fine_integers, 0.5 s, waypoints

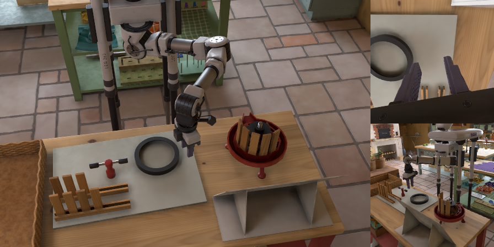R 757 118 247, 0 1 -100, 96 27 0, 36. Base. Camera 1698 -50 1439, -66 11 -74, 16 99 0
75749,11785,24749,-18955,-24952,-97,3614,0,0,0

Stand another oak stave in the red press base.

79057,-8823,23382,-20932,-23404,-112,3614,-9,-5,1
